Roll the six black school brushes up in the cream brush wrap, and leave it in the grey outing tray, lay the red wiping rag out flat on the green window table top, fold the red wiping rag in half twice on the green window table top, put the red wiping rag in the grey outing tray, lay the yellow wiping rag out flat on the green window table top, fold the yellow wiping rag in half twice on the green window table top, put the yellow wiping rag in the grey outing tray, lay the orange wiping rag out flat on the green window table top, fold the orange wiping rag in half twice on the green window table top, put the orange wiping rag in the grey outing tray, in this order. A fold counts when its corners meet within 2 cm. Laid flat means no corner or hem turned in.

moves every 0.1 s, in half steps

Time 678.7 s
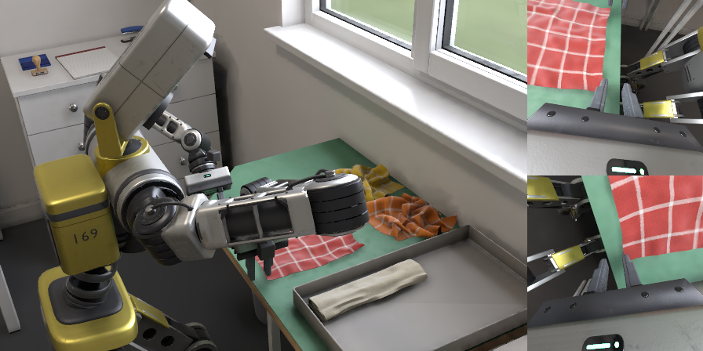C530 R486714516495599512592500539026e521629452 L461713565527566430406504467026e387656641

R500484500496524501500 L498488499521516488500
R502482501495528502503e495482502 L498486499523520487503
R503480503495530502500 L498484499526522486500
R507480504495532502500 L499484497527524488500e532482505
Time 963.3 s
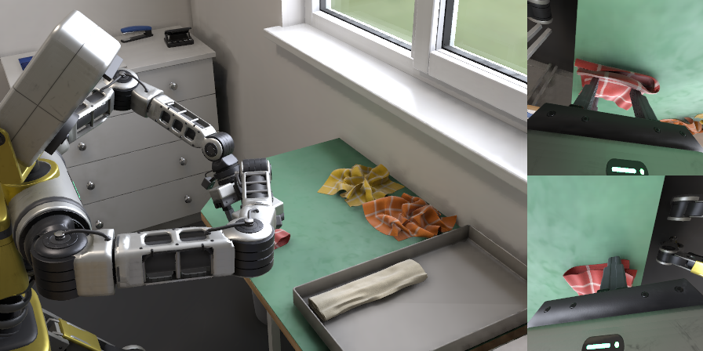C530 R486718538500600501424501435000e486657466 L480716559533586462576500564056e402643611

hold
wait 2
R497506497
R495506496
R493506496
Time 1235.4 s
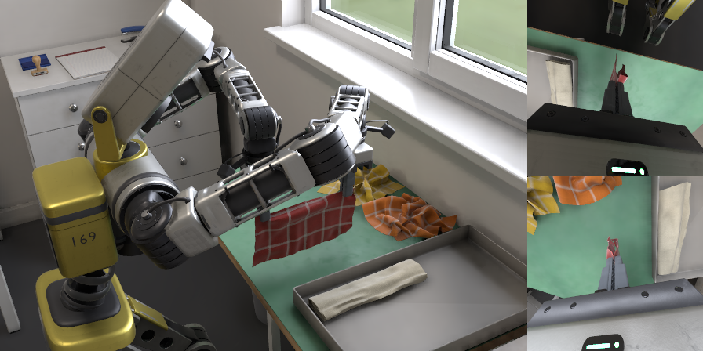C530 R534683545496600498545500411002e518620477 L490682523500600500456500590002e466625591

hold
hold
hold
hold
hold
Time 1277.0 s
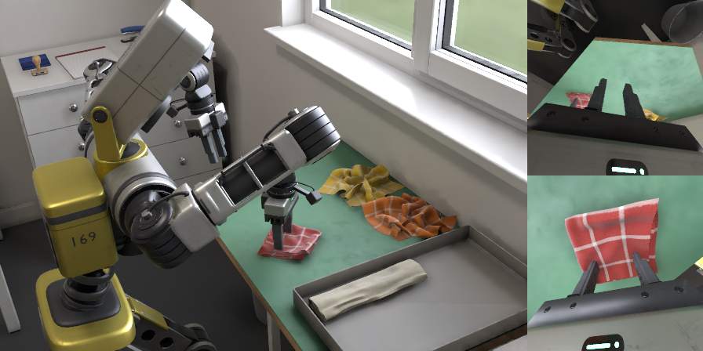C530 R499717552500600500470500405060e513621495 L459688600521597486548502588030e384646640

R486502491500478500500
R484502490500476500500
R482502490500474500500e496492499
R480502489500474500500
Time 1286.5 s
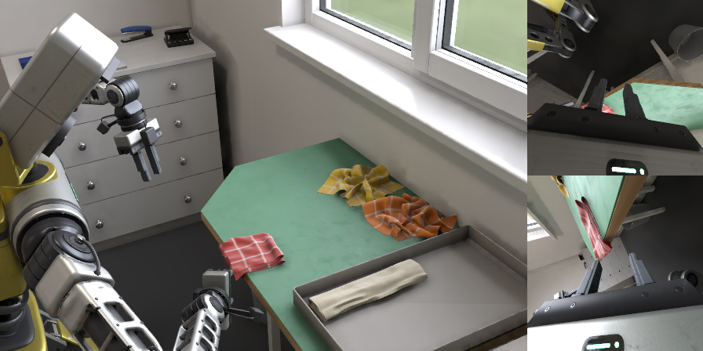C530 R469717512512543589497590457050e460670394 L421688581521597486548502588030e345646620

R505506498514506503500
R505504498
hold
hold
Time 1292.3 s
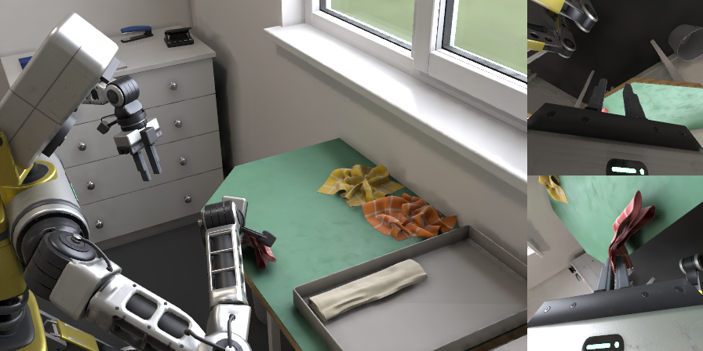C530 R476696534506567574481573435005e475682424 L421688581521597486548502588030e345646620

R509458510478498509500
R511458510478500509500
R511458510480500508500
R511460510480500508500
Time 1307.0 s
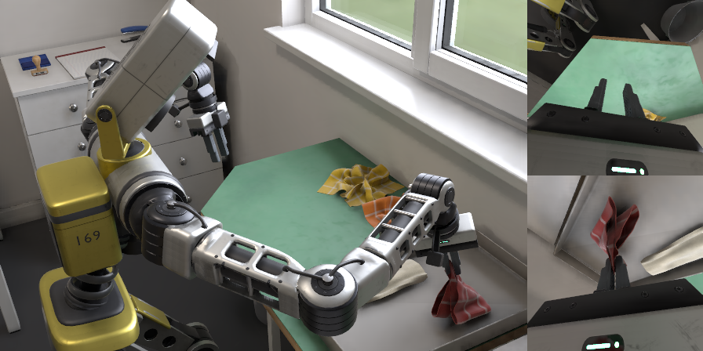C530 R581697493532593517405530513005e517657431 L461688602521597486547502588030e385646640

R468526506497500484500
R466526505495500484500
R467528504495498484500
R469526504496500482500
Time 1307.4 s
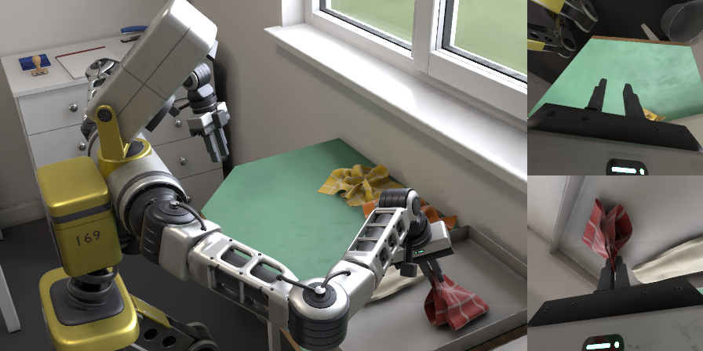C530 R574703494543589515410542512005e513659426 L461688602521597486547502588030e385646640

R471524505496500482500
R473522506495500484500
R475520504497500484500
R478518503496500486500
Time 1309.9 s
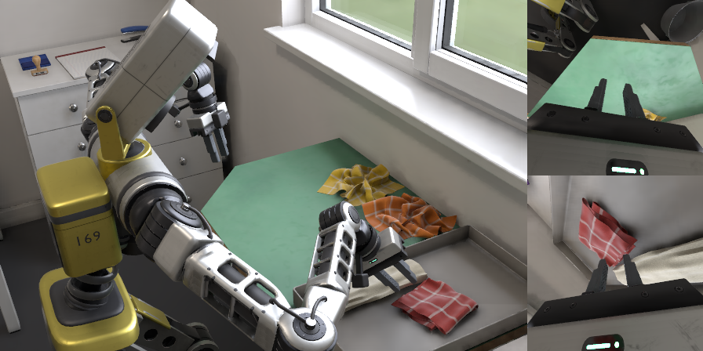C530 R559705496562578510421561509029e507670421 L461688602521597486547502588030e385646640

R475476504e499508502
R478472503e501504503
R482470504e504502506
R489472502501500504500
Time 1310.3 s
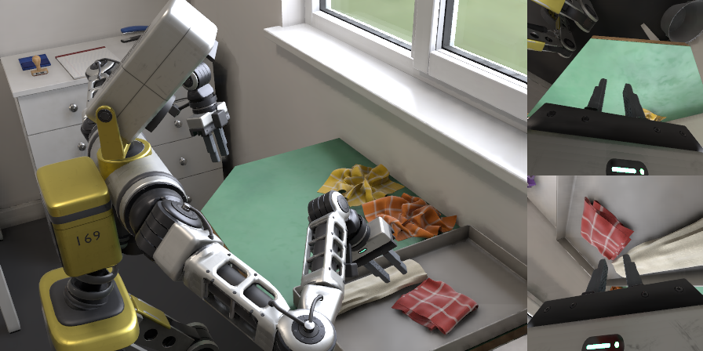C530 R555700497562578510421561509029e507670422 L461688602521597486547502588030e385646640

R493478502501498509500
R496478501502496513500
R496476501503494516500
R496472501504494518500
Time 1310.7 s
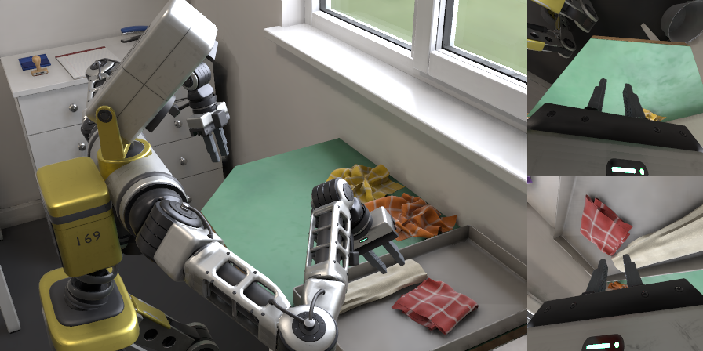C530 R553695497554583513416554508029e508669423 L461688602521597486547502588030e385646640

R496472501504494518500
R495476502503494516500
R497480501502496513500
R498488499501498509500
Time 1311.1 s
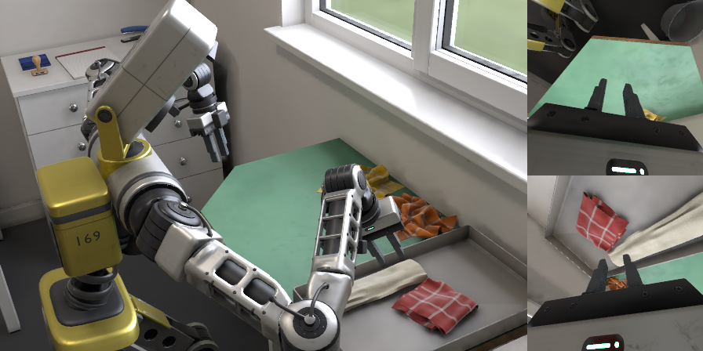C530 R552689498543589517410543505029e510667424 L461688602521597486547502588030e385646640

hold
hold
hold
R503506497497490503497
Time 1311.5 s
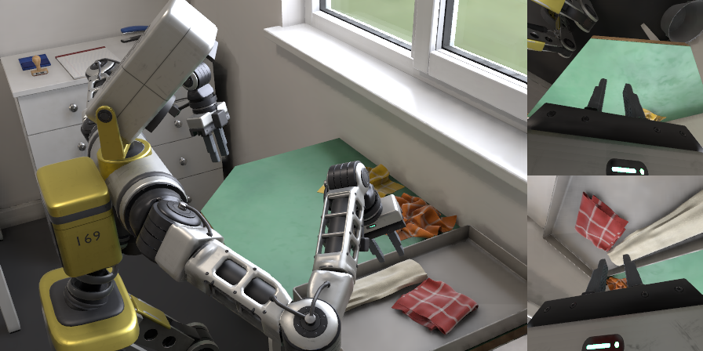C530 R552689497542589517409541504029e510667424 L461688602521597486547502588030e385646640

R505510491493480508495
R505514487490476511500
R505516485489476509496
R508520484489474509500
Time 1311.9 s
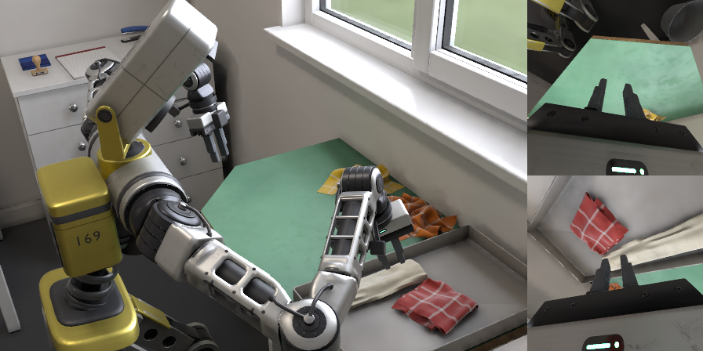C530 R553692495532593517407535485020e510666423 L461688602521597486547502588030e385646640

R508522482490474511497
R508524482490476511500
R508526482490476509497
R508530484490476509500
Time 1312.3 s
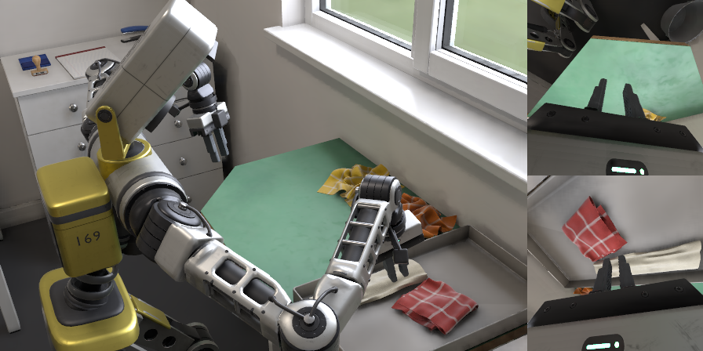C530 R555697491522596515410526466014e509667423 L461688602521597486547502588030e385646640

R508532484489476509496
R505532487489474509500
R504530489490474509500
R505530491490476511500
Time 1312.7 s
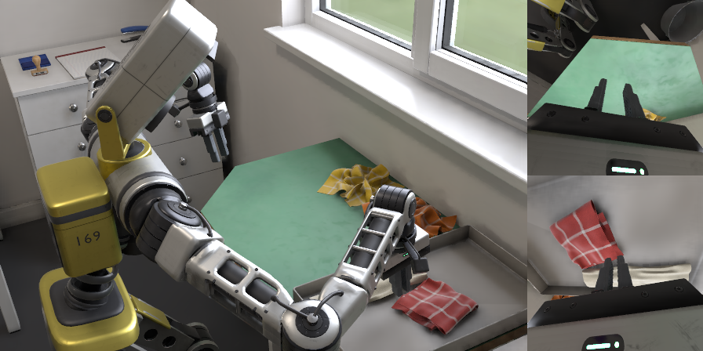C530 R556704488512599510416516448009e510668424 L461688602521597486547502588030e385646640

R504530493488476511497
R504526493489476509500
R504522495490476509495
R503520497490476509500
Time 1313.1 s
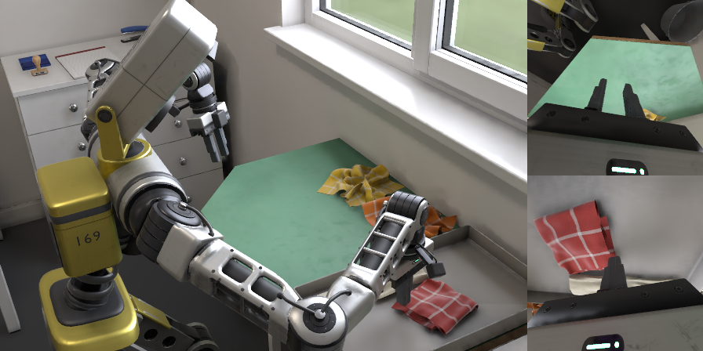C530 R557710487503600504426505433000e512670428 L461688602521597486547502588030e385646640

R500518500490476509500
R500520500
R500522500497496501500
R501522498
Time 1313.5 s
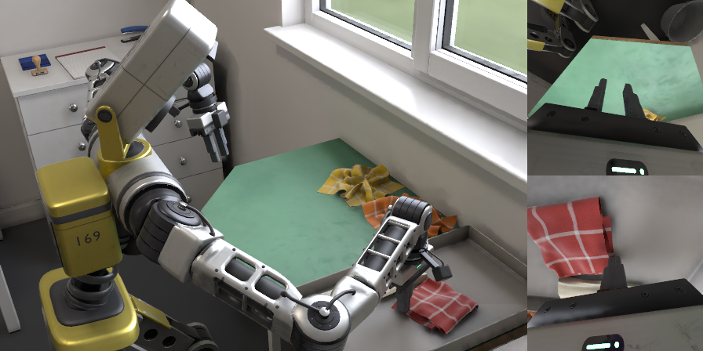C530 R557714487500600500432500426000e513671431 L461688602521597486547502588030e385646640

R500518500
R500514500
R500510500
R500506500
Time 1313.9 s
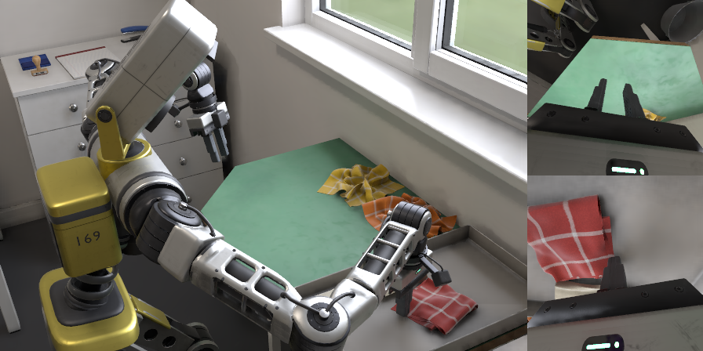C530 R557716487500600500432500426000e513672431 L461688602521597486547502588030e385646640

hold
R500504500
R501504503
R501504504
R500504506
R500504506
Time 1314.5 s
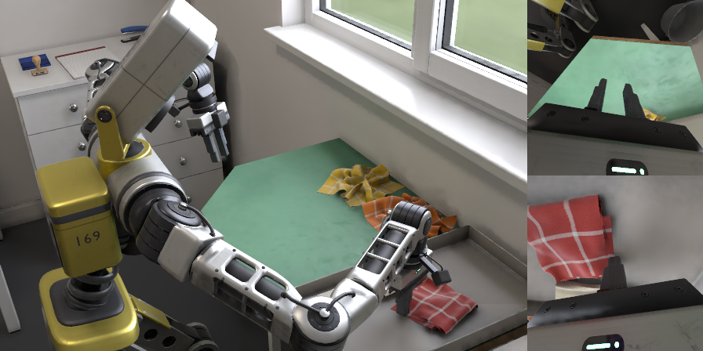C530 R557716487500600500432500426000e513672431 L461688601521597486547502588030e385646640

R499504508
R499504508
R499504508
R499504508
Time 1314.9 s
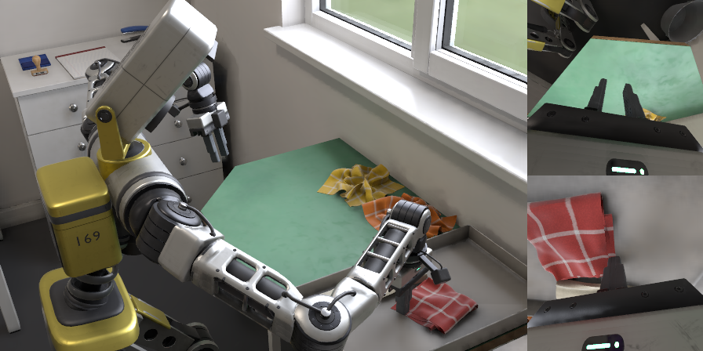C530 R557716488500600500432500427000e514672432 L461688601521597486547502588030e385646640

hold
R498504506
hold
R499498504
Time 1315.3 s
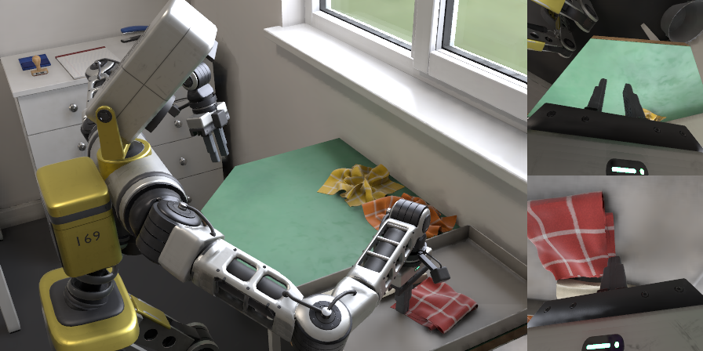C530 R557716489500600500432500427000e514673432 L461688601521597486547502588030e385646640

R497490503
R497478501
R497468497500500500510
R496466499501502498507
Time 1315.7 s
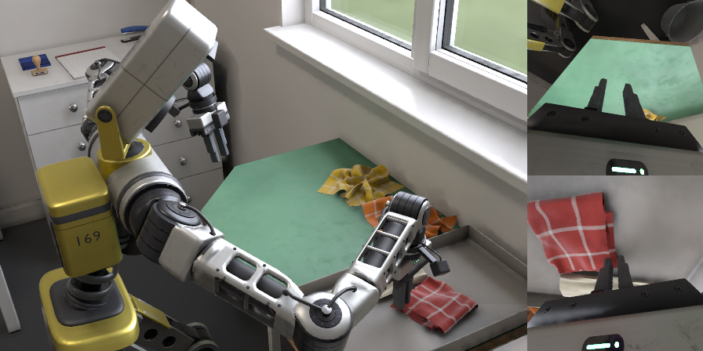C530 R557711489500600500432500426010e514671432 L461688602521597486547502588030e385646640

R497468503502504494500
R495466509504504495504
R493462514504504495511
R490460522504504495500
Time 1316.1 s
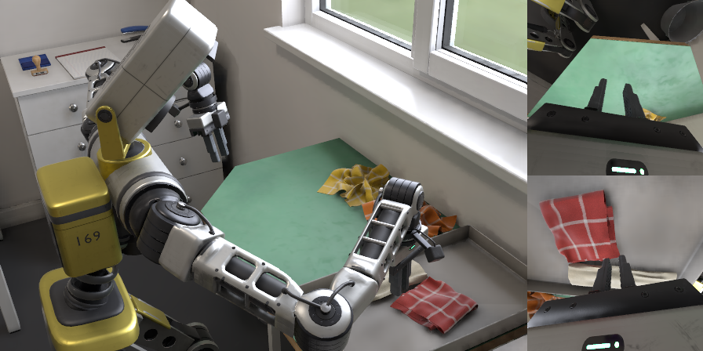C530 R555704491504600502430505429015e515669432 L461688602521597486547502588030e385646640

R488460530502504494505e511480510
R486464535502504494500e514472513
R485468539504506495505e514476515
R484474541504506495500e513488519
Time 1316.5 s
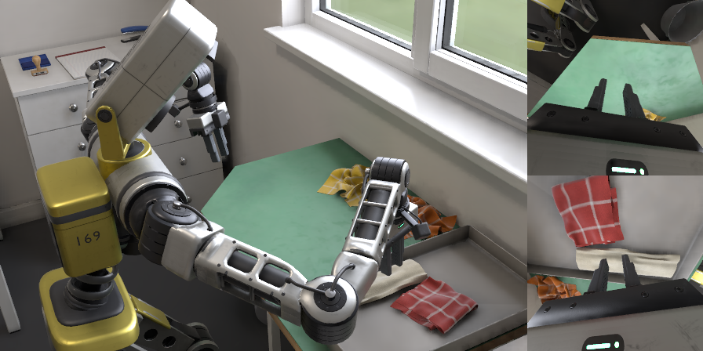C530 R552696499509600504428509432025e517665434 L461688602521597486547502588030e385646640

R485480537504504495505e511486517
R489486532504504495500
R491490527504504495500
R495494515
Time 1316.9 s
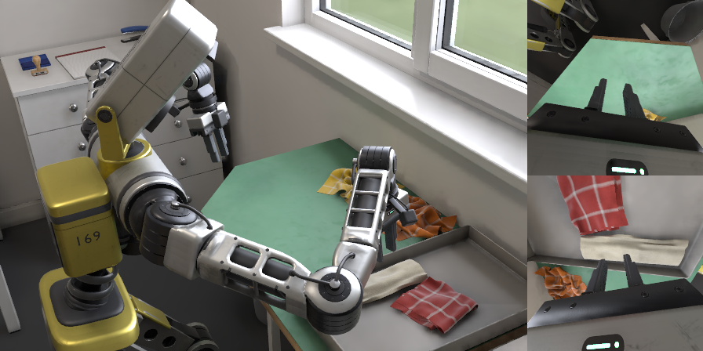C530 R550693505512599506426514434030e519663438 L461688602521597486547502588030e385646640

R498498506
hold
hold
R506506494499502504494e499494497 Le497488501
R513512487496502505488
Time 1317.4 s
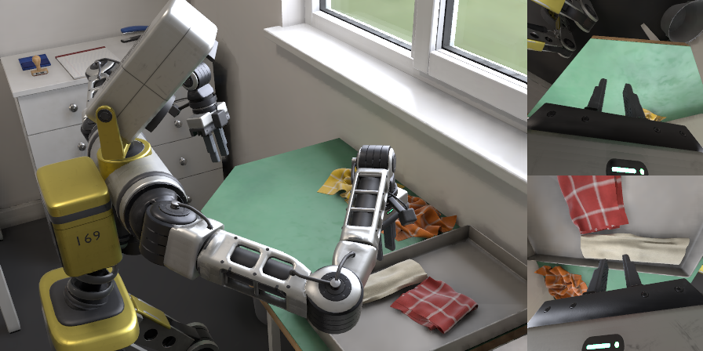C530 R550694505512599506426513434024e519663438 L461688602521597486547502588030e385645640

R518518483496500507500
R518524483496500507494
R518530483498502506500
R518534485498502506496
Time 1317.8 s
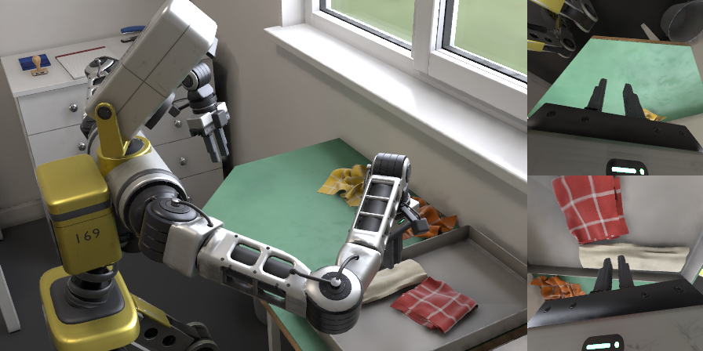C530 R554699502507600503425507435012e519663438 L461688602521597486547502588030e385645640

R515536488497500508500
R511534491496500507494
R508530494496500505500
R505526498496502505500
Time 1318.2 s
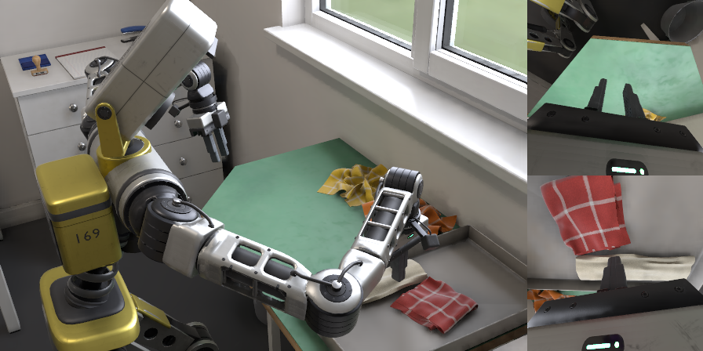C530 R557706500502600501424502435000e519665439 L461688602521597486547502588030e385645640

R503530499
R503534499499500502500
R500532500
R500528500
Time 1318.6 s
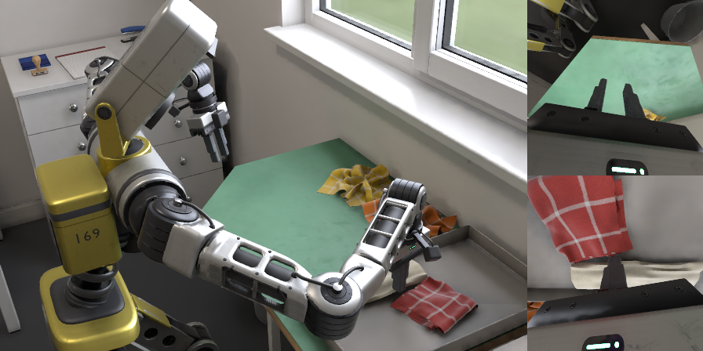C530 R557712499500600500424500435000e519668439 L461688602521597486547502588030e385645640

R500524500
R500520500
R500516500
R498512499
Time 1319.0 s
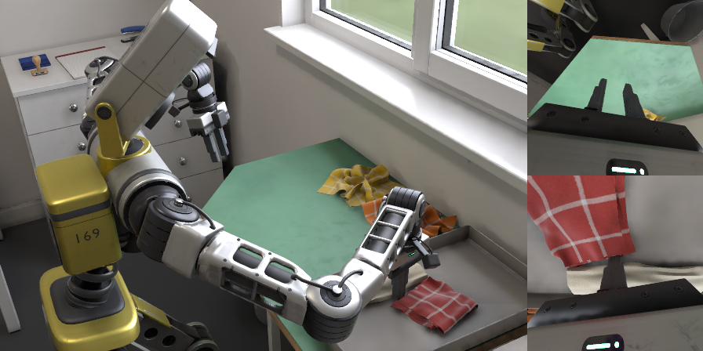C530 R557716500500600500424500435000e518669439 L461688602521597486547502588030e385644640

R498510499
R500504500
R499504497
hold
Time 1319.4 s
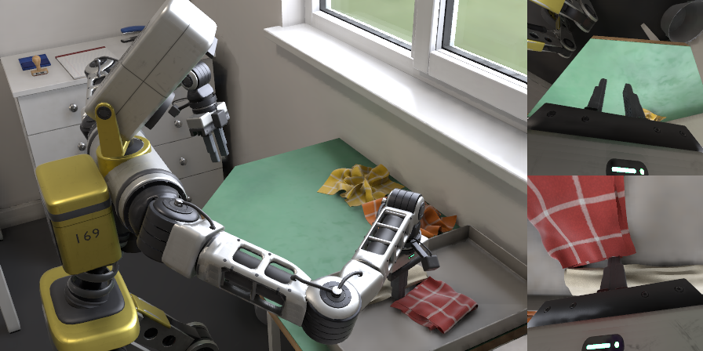C530 R557717499500600500424500435000e518669439 L461688602521597486547502588030e385645640

R497504497
R496504494
R494504494
R494504494
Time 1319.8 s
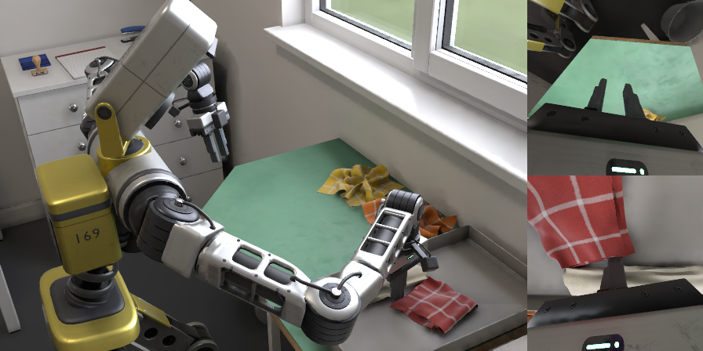C530 R557717499501600500424501435000e518669438 L461688602521597486547502588030e385645640

R494504494
R494504494
R494504492
hold
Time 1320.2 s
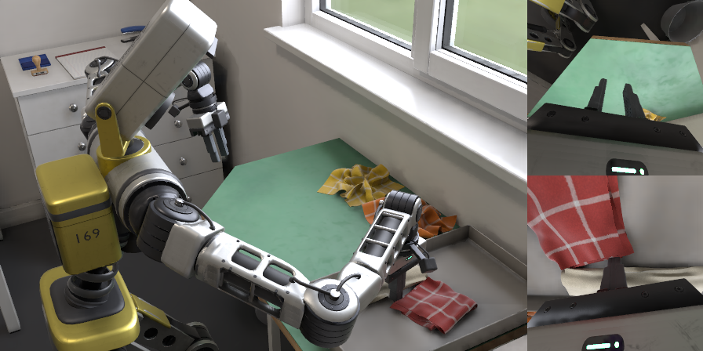C530 R556717498501600500424501435000e517669437 L461688602521597486547502588030e385645640

R496504494
R496504494
hold
R497502497
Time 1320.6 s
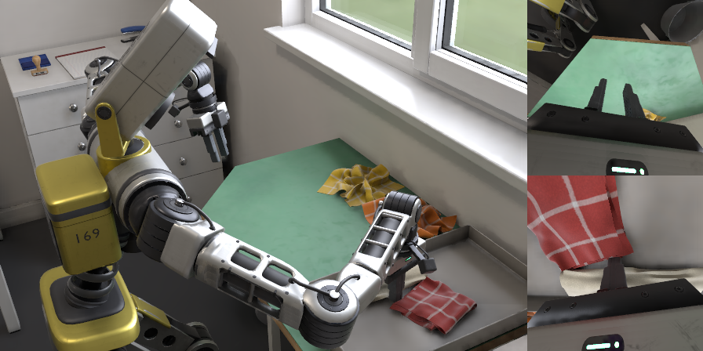C530 R555717498501600500424501435000e517669437 L461688602521597486547502588030e385645640

R496498499
R498490499
R500480500
R500468500
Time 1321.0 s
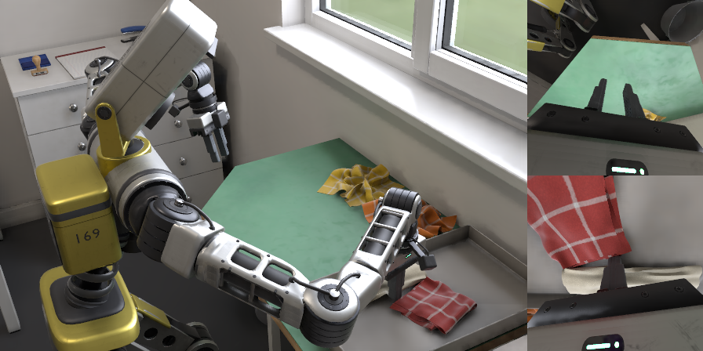C530 R555714497500600500424500435000e517668437 L461688602521597486547502588030e385645640

R499460502
R499456502500500500510
R499464504501500496508
R497470503502500494512
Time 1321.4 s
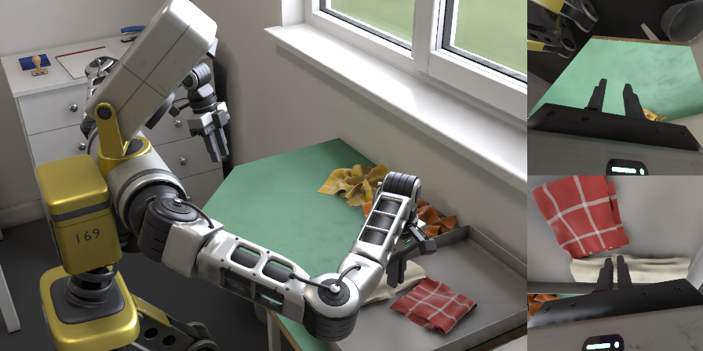C530 R555706498502600501424502435006e518666437 L461688602521597486547502588030e385645640

R496472505504500495500
R495466509504500493506
R491464514503498492500
R488464517503498492506
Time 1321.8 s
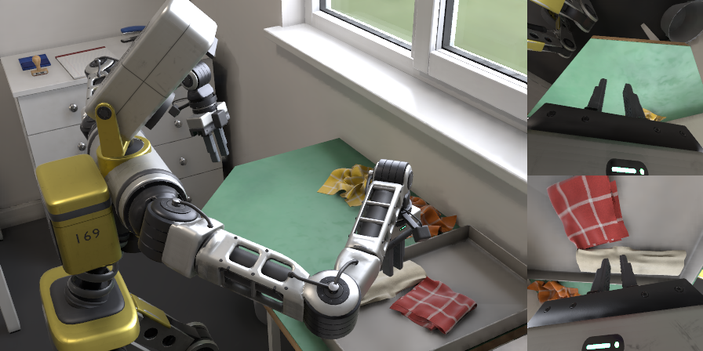C530 R553699500507600503425507434024e518664436 L461688602521597486547502588030e385645640

R487470521504498495500
R486474523504500495506
R487482521503500492500
R488488517503500492500
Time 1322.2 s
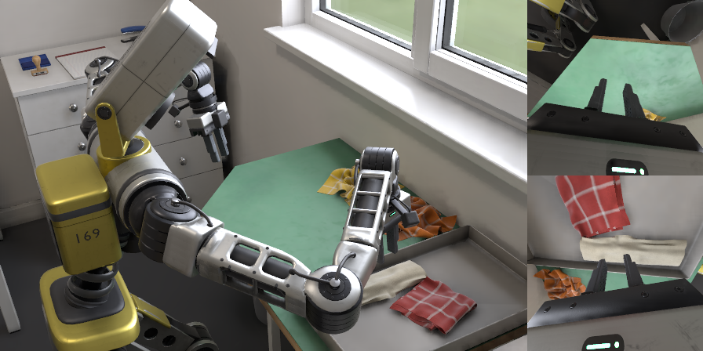C530 R550694504512599505426512434030e519663438 L461688602521597486547502588030e385645640

R492492510
hold
hold
hold
R501504490499496502495
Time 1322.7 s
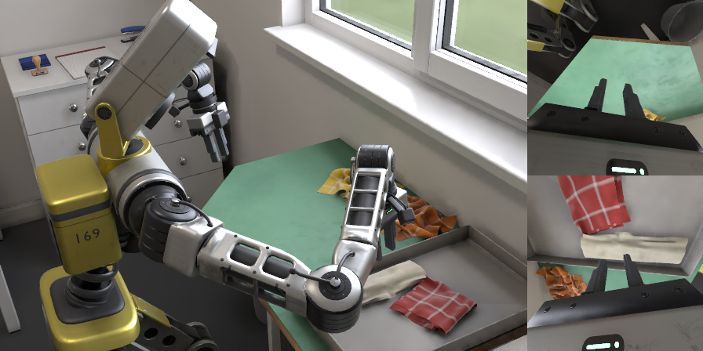C530 R550693505513599506426514434030e519663438 L461688602521597486547502588030e385645640

R503508480498494506490
R506512470498492506500
R506516464496492505495
R505522461496494505500
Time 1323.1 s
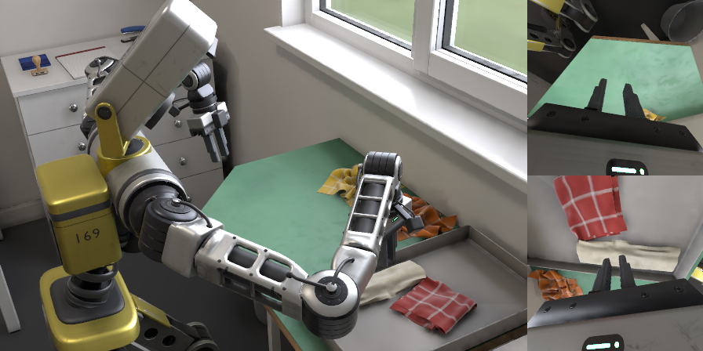C530 R551696500509599505429510430015e517663434 L461688602521597486547502588030e385645640

R505526461496494505495
R506532464496492505500
R507536467496492505497
R505536472496494505500
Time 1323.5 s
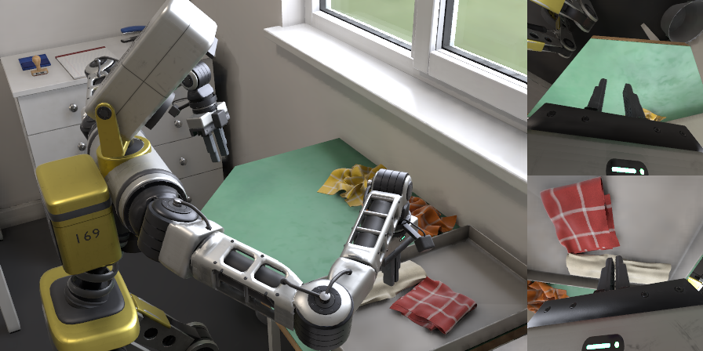C530 R552702492505600502432505426004e514663430 L461688602521597486547502588030e385645640

R503536480498494506495
R503532486498494506500
R503528492496494505500
R501528498497496503500
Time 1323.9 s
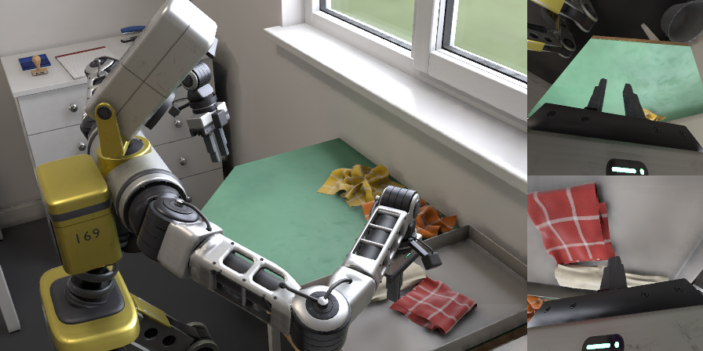C530 R553709489501600501436501423000e513665429 L461688601521597486547502588030e385645640

R500530500
R500528500
R500522500
R500518500
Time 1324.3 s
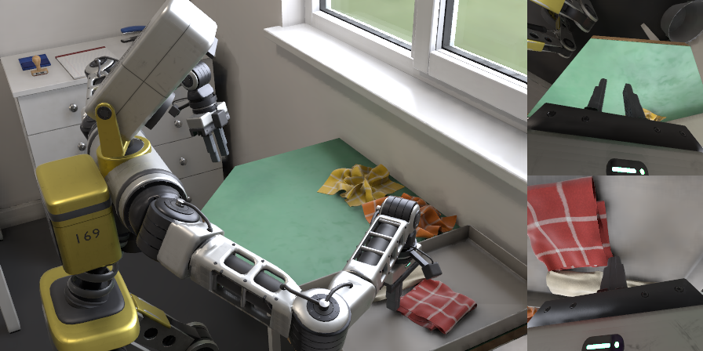C530 R553715489500600500436500423000e513667429 L461688602521597486547502588030e385645640

R500516500
R500512500
R500508500
hold
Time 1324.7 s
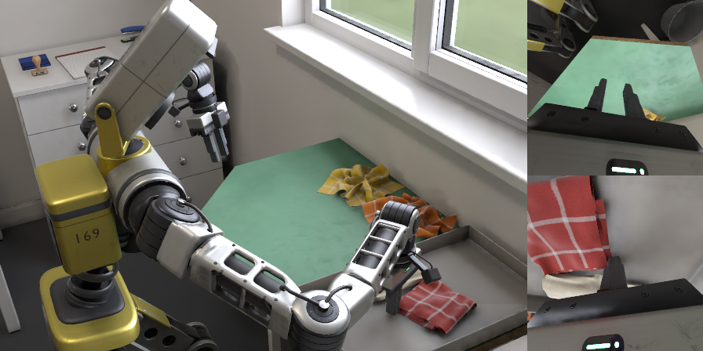C530 R553717489500600500436500423000e513667429 L461688602521597486547502588030e385645640

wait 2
R499504502
R499504504
R498504506
R498504506
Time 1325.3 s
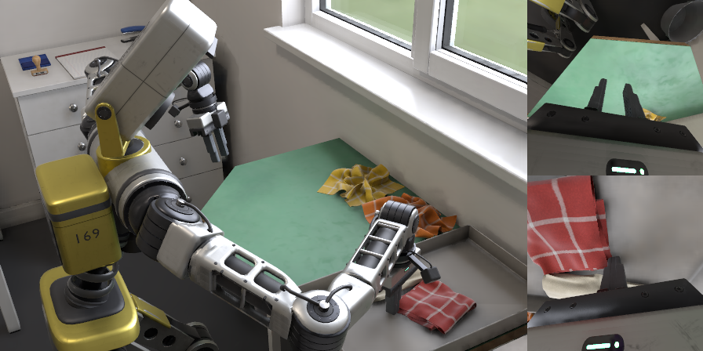C530 R553717489500600500436500423000e513668429 L461688601521597486547502588030e385645640

R497504508
R497504508
R497504508
R497504508
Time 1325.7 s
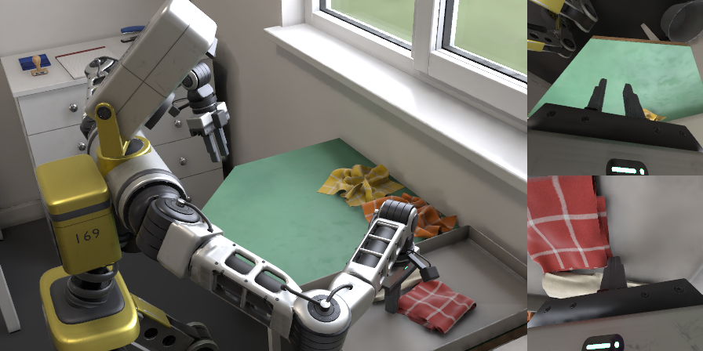C530 R552717490501600500436500423000e513668430 L461688601521597486547502588030e385645640

hold
hold
hold
R499498504
R499490504
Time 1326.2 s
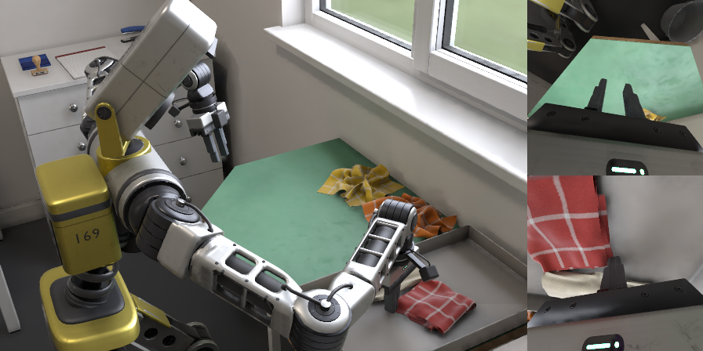C530 R552717490500600500436500423000e513668430 L461688602521597486547502588030e385645640

R497480501
R496470499
R498462499
R499456502500500500510
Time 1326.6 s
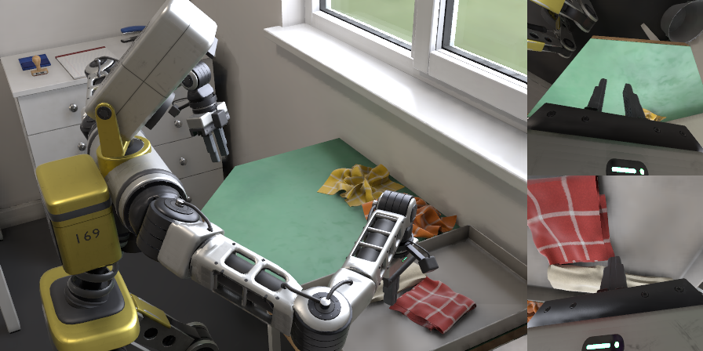C530 R551711491500600500436500423000e514666430 L461688602521597486547502588030e385645640

R500460506503502499508
R499466508504506495500
R498466512504508493506
R498464518504510493512
